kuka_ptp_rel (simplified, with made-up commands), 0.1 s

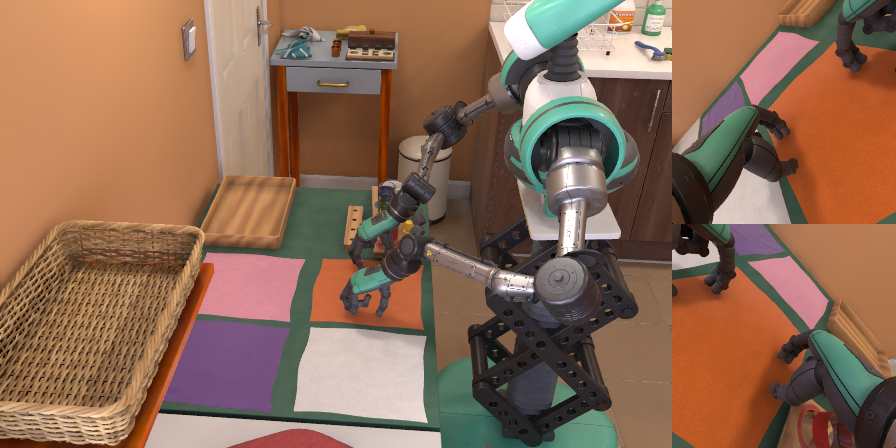R joints 54 22 -85 106 15 -78 74, 418 56 800, 1 0 -100, 98 21 1, 40, tips 15 19 124, 24 74 125, 7 74 125, -10 40 66, -22 39 60. L joints 7 64 -31 123 28 -52 42, 418 239 800, 1 0 -100, -98 18 -1, 40, tips 15 -20 124, 24 -74 125, 6 -74 125, -10 -40 66, -22 -39 60. Torso joints 277. Base. Camera 362 1499 1782, 9 -85 -52, -99 -10 1

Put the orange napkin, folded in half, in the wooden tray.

R: PTP_REL {A1 -0.13, A2 -0.02, A3 -0.06, A4 -0.18, A5 -0.15, A6 0.18, A7 0.03}
R: GRIP(39.5)
L: PTP_REL {A1 -0.05, A2 -0.16, A3 -0.10, A4 -0.19, A5 -0.18, A6 0.13, A7 -0.03}
